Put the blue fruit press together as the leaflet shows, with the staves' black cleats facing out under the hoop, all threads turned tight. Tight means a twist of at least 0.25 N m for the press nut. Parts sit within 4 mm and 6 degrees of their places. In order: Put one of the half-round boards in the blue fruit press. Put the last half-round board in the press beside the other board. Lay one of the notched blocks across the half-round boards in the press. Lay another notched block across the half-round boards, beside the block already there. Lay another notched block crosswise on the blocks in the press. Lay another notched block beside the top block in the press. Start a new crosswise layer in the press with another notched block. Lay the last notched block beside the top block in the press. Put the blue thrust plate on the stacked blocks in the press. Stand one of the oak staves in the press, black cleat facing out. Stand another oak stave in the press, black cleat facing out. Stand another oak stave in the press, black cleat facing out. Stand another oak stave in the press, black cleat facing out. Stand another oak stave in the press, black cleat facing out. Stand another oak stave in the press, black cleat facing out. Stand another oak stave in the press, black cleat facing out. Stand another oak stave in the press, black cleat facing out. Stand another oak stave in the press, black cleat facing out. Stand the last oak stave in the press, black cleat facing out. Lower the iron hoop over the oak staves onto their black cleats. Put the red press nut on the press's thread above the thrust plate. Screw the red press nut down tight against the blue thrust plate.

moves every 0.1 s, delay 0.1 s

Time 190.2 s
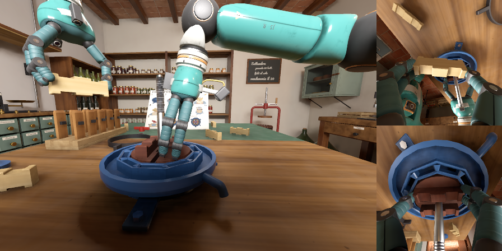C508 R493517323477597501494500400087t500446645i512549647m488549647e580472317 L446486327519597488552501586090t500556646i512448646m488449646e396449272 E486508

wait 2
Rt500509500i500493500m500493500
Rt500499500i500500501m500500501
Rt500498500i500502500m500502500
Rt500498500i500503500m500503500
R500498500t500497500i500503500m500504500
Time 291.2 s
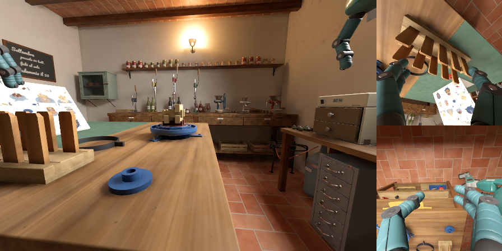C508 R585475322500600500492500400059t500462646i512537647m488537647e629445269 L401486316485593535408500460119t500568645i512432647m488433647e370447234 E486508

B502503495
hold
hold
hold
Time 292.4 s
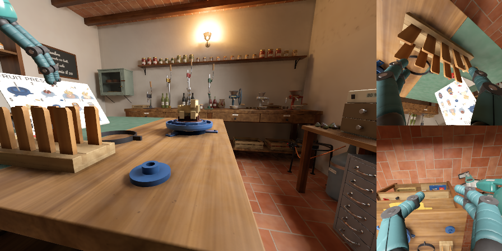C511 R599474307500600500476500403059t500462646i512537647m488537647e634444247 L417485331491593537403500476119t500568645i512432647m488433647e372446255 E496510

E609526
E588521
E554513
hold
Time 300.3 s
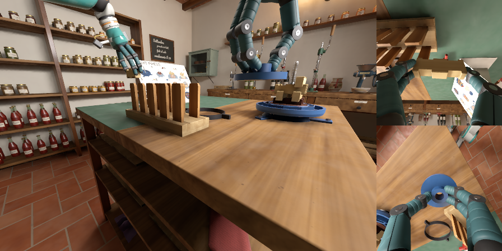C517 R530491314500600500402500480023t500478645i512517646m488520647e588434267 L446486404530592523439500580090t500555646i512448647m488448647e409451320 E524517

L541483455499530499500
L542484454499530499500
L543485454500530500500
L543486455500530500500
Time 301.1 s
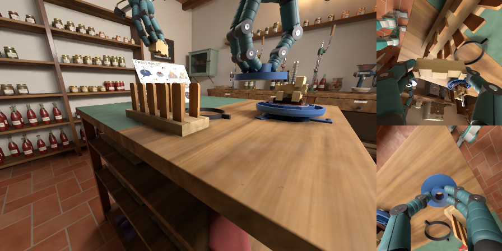C517 R530490314500600500402500480023t500478645i512517646m488520647e588434267 L484471361536593489530499595090t500555646i512448647m488448647e413447321 E524517

L524491474500517500500e516493505
L517494481500512500500
L512495487499508499500
L506498494499504500500
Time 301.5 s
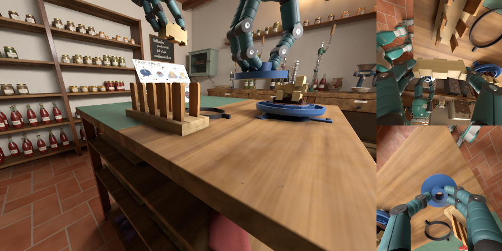C517 R530490314500600500402500480023t500478645i512517646m488520647e588434267 L493468351532593481550500586090t500555646i512448647m488448647e418445323 E524517

hold
L500500500500500500500
hold
R499498500 L499499500
R499492500e499495499 L499493499e501498499
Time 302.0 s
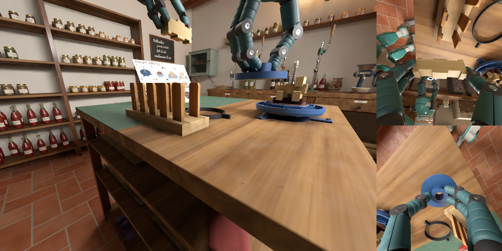C517 R530490314500600500402500480023t500478645i512517646m488520647e588434267 L495467350532593479554500584090t500555646i512448647m488448647e420445323 E524517

R500482499501500499500e498487496 L499482498501500499500e502491498
R500473499502500499500e496480494 L499473498502500499500e503483496
R500470498e495478493 L499470498e506479495
R499470499501500500500e493475491 L500471499501500500500e505476493
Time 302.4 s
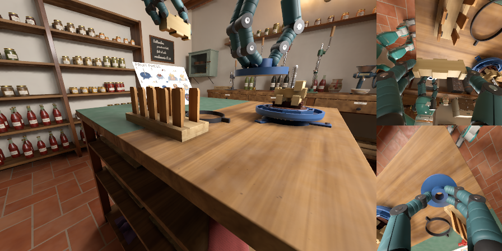C517 R529488313501600502402501480023t500478645i512517646m488520647e586433264 L494465348533593481554498584090t500555646i512448647m488448647e421445321 E524517

R500477499e493478491 L500479499e503478492
R500482499e492481491 L499484499e504481492
R500482500e490480489 L500483500e505479490
R500487501e488484489 L501488501e508480489
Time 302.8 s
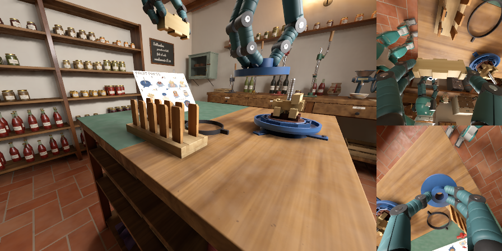C517 R529489312501600502402501480023t500478645i512517646m488520647e583436260 L493466347533593482554498584090t500555646i512448647m488448647e422449317 E524517

R501497501498500501500e488492491 L501499503498500501500e510487489
R501504502498500501500e493500497 L502507504
hold
hold
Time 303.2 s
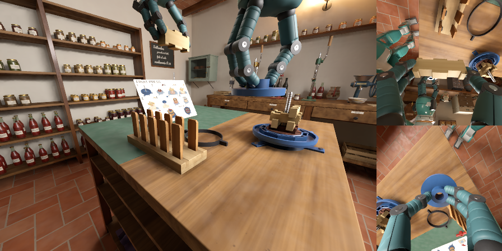C517 R528497312500600501402500479023t500478645i512517646m488520647e578443255 L493474347532593480554499584090t500555646i512448647m488448647e425453313 E524517

hold
Ri500485494m500482493 L499495498
L499499499500500500500 B500499498
L500499500 B500497492
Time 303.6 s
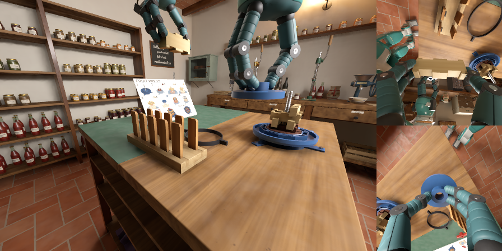C517 R529497312500600500402500480023t500478645i512517646m488520647e578443256 L493475347532593480554500584090t500555646i512448647m488448647e425453313 E524517

B501492481
B501487469
B501483458
B501480448
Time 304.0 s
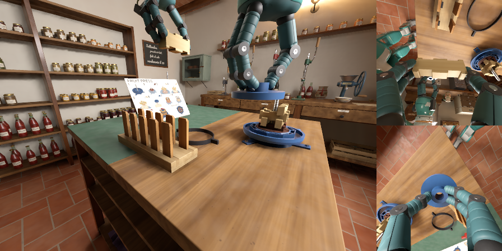C517 R528497312500600500402500480023t500478645i512517646m488520647e579443256 L493475348532592480554500584090t500555646i512448647m488448647e425453313 E524517

B501476440
B501474434
B501472428
B501470424
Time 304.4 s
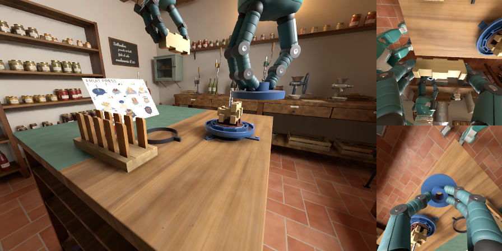C517 R529497312500600500402500480023t500478645i512517646m488520647e582443253 L493475347532593480554500584090t500555646i512448647m488448647e430453314 E524517

B501469423
R500498499 L500499499 B501469423
B501470424
B501472428
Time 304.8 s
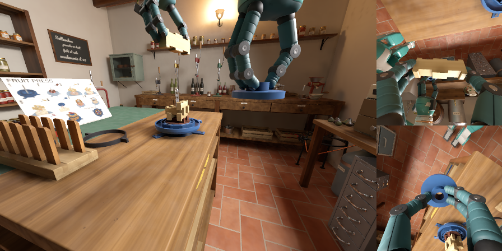C517 R529497312500600500402500480023t500478645i512517646m488520647e578443256 L493474347532593480554500584090t500555646i512448647m488448647e425453313 E524517

B501475434
B501477441
B501480449
B501484458
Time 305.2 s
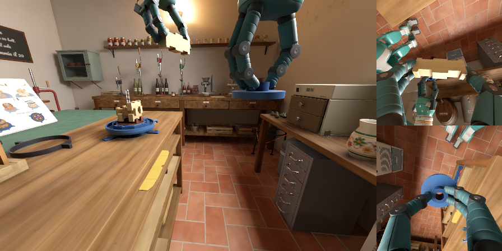C517 R529497312500600500402500480023t500478645i512517646m488520647e580443254 L493474347532593480554500584090t500555646i512448647m488448647e428453314 E524517

B501488469
B501492480
B501497492
hold
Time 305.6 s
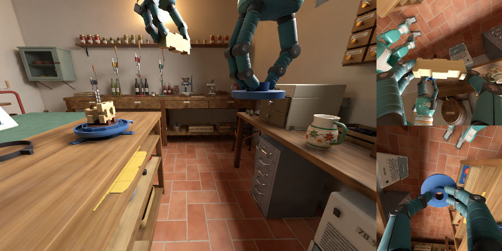C517 R529497312500600500402500480023t500478645i512517646m488520647e578443256 L493474347532593480554500584090t500555646i512448647m488448647e425453313 E524517

hold
hold
hold
hold
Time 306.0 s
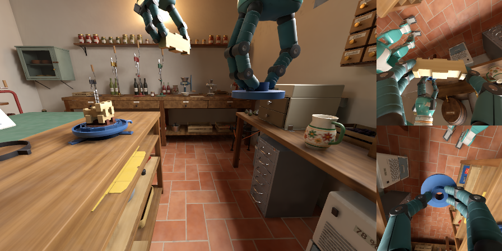C517 R529497312500600500402500480023t500478645i512517646m488520647e579443256 L493474347532593480554500584090t500555646i512448647m488448647e425453313 E524517

hold
hold
hold
B503499503
B508497510
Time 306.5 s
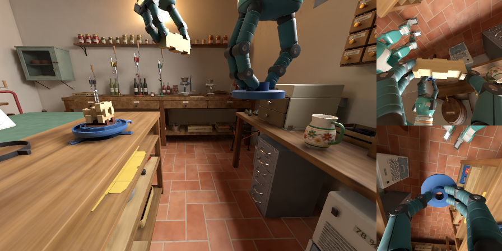C517 R529497312500600500402500480023t500478645i512517646m488520647e578443256 L493474347532593480554500584090t500555646i512448647m488448647e425453313 E524517

B514494518
B520491525
B527489532
B533487540
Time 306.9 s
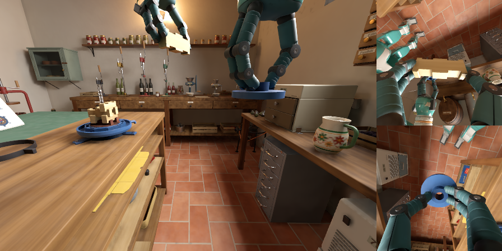C517 R529497312500600500402500480023t500478645i512517646m488520647e579443256 L493474347532593480554500584090t500555646i512448647m488448647e425453313 E524517

B537485546
B542483552
B547482558
B552480563
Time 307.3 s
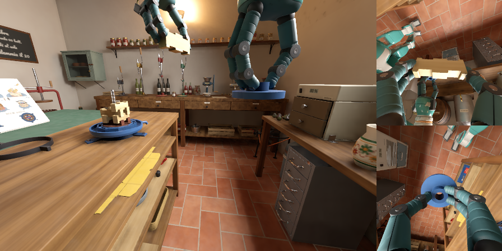C517 R529497312500600500402500480023t500478645i512517646m488520647e579443256 L493474347532593480554500584090t500555646i512448647m488448647e425453313 E524517

B556479568
B559478571
B561477575
B563477578
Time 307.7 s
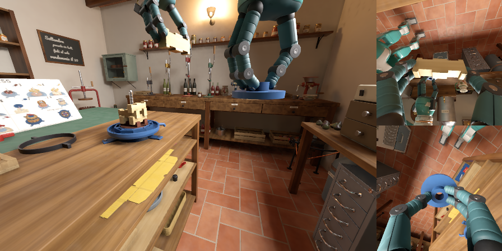C517 R529497312500600500402500480023t500478645i512517646m488520647e579443261 L493474347532593480554500584090t500555646i512448647m488448647e424453314 E524517

B566477581
B568476582
B569475583
B568475582
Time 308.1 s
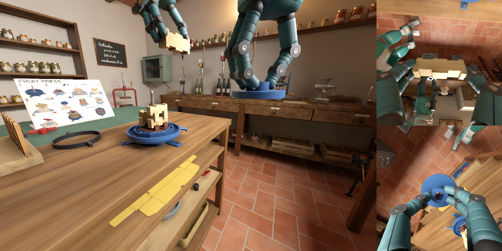C517 R529497312500600500402500480023t500478645i512517646m488520647e578443256 L493474347532593480554500584090t500555646i512448647m488448647e425453313 E524517

B568476582
B567476581
B564477578
B562477577
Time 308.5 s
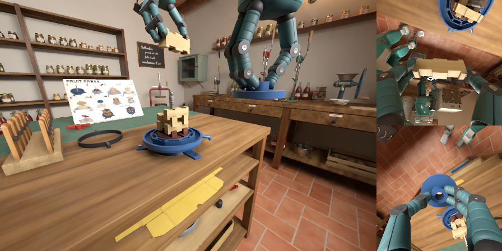C517 R529497312500600500402500480023t500478645i512517646m488520647e578442256 L493474347532593480554500584090t500555646i512448647m488448647e425453313 E524517

B559478573
B556479568
B552480563
B547482558
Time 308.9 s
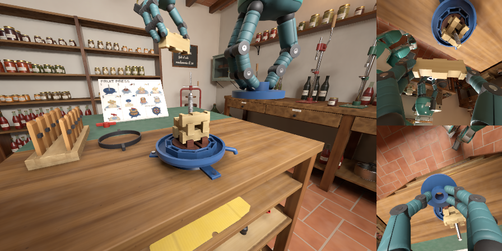C517 R529497312500600500402500480023t500478645i512517646m488520647e578442256 L493474347532593480554500584090t500555646i512448647m488448647e425453313 E524517

B543483553
B538485547
B533487541
B527489534
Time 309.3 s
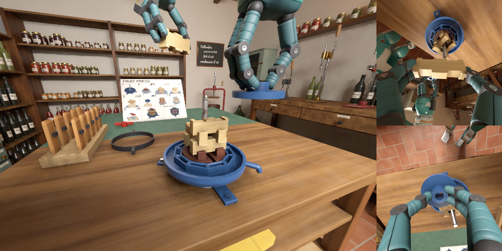C517 R529497312500600500402500480023t500478645i512517646m488520647e578442256 L493474347532593480554500584090t500555646i512448647m488448647e425453313 E524517

B522491527
B515493519
B509496511
hold
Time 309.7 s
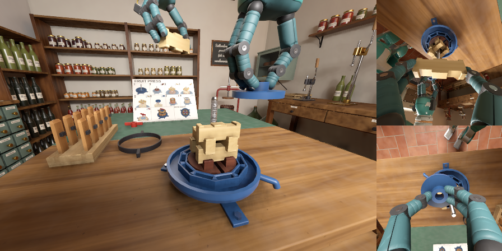C517 R529497312500600500402500480023t500478645i512517646m488520647e578442256 L493474347532593480554500584090t500555646i512448647m488448647e425453313 E524517

hold
hold
hold
hold
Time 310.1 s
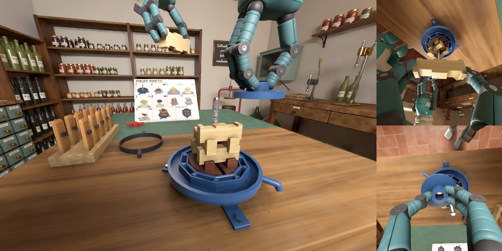C517 R529497312500600500402500480023t500478645i512517646m488520647e579443256 L493474347532593480554500584090t500555646i512448647m488448647e425453313 E524517

hold
hold
L500501499
L503506499500503500500e501499500
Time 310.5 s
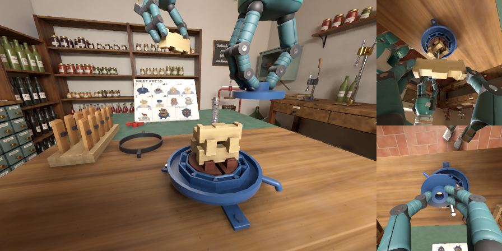C517 R529497312500600500402500480023t500478645i512517646m488520647e578443256 L493474347532593480554500584090t500555646i512448647m488448647e425453313 E524517

L507513498500508500500e504500501
L513524496500514500500e511507503
L519535495500520500500e518515505
L524544494500525500500
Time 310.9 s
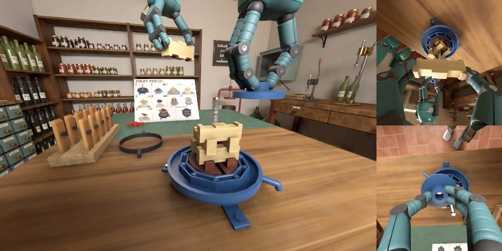C517 R529497312500600500402500480023t500478645i512517646m488520647e578443256 L497481346529593476563500577090t500555646i512448647m488448647e427454314 E524517

L527551492500527500500
L527548492500527499500
L523543493500524500500
L519536494500520500500
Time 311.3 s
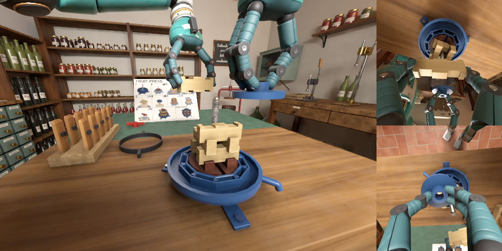C517 R529497312500600500402500480023t500478645i512517646m488520647e578442256 L507501343518593467588500547090t500555646i512448647m488448647e440464316 E524517

L515527495501516500500
L510519497501511500500
L506511498500506499500
L503506499500503499500
